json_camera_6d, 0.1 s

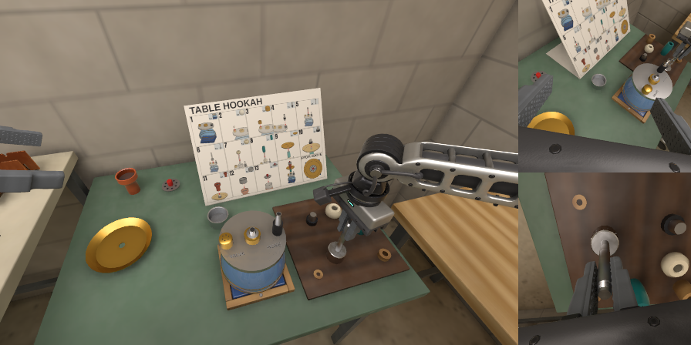R 193 129 513, 0 73 68, -38 -63 67, 15. L -290 -21 306, 58 2 81, 71 49 -51, 110. Base. Head 0 43. Camera 559, 0 -73 -68
{"right": {"position": [0.193, 0.129, 0.513], "rotation": [-0.924, 0.260, -0.280, -0.383, -0.631, 0.675], "gripper": 0.015}, "left": {"position": [-0.290, -0.021, 0.306], "rotation": [0.405, -0.874, -0.267, 0.707, 0.485, -0.515], "gripper": 0.110}, "base": [0.000, 0.000, 0.000], "head": [-0.001, 0.752]}

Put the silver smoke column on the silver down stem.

{"right": {"position": [0.194, 0.129, 0.513], "rotation": [-0.924, 0.260, -0.281, -0.383, -0.631, 0.675], "gripper": 0.000}, "left": {"position": [-0.290, -0.021, 0.306], "rotation": [0.405, -0.874, -0.267, 0.707, 0.485, -0.515], "gripper": 0.110}, "base": [0.000, 0.000, 0.000], "head": [-0.003, 0.751]}
